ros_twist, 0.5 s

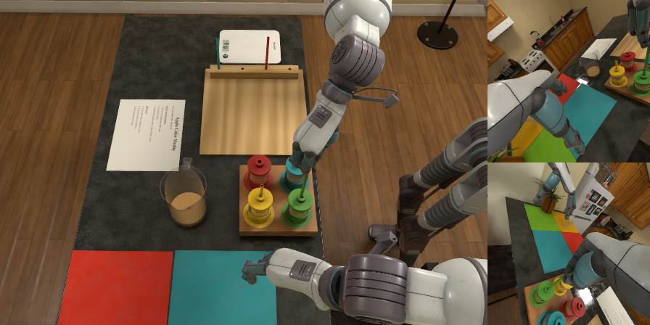R 573 354 289, 3 4 -100, 62 79 5, 0, tips 21 47 154, 24 70 156, 9 54 85. L 598 639 296, -1 -1 -100, -95 32 0, 119, tips 21 14 152, 30 -130 154, 6 -130 154. Base. Camera 661 901 1125, 6 -54 -84, -99 -12 1

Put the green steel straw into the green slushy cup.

right_twist: {linear: {x: 0.000, y: 0.001, z: -0.014}, angular: {x: 0.00, y: 0.00, z: 0.00}}
right_gripper: {position: 0.000}
right_thumb: {thumb_x: 0.000, thumb_y: 0.000, thumb_z: 0.000}
right_index: {index_x: 0.000, index_y: 0.000, index_z: 0.000}
right_middle: {middle_x: 0.000, middle_y: 0.000, middle_z: 0.000}
left_twist: {linear: {x: 0.000, y: 0.000, z: 0.000}, angular: {x: 0.00, y: 0.00, z: 0.00}}
left_gripper: {position: 0.119}
left_thumb: {thumb_x: 0.000, thumb_y: 0.000, thumb_z: 0.000}
left_index: {index_x: 0.000, index_y: 0.000, index_z: 0.000}
left_middle: {middle_x: 0.000, middle_y: 0.000, middle_z: 0.000}
cmd_vel: {linear: {x: 0.000, y: 0.000}, angular: {z: 0.000}}
